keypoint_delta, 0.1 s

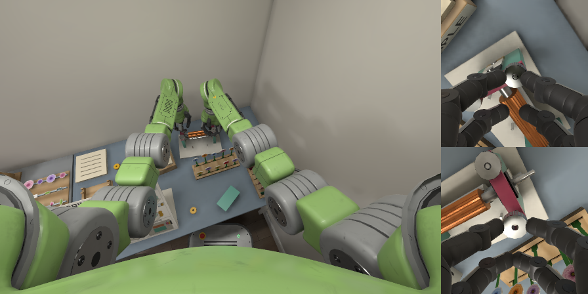R -39 752 483, -3 100 -6, 96 1 -29, 18, tips 18 -16 146, 18 18 146, -18 4 145, -18 -7 145. L -188 768 522, 0 100 0, 39 0 92, 12, tips 19 13 146, 18 -16 148, -18 -12 146, -18 13 146. Base. Head 0 62. Camera 895, 0 88 47, 100 0 0

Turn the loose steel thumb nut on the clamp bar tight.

R500500499514499497486499505t500509497i504487496m500487494r500512494 L501499509485501497517501501t500500500i500502498m500500500r500500500 B500500500
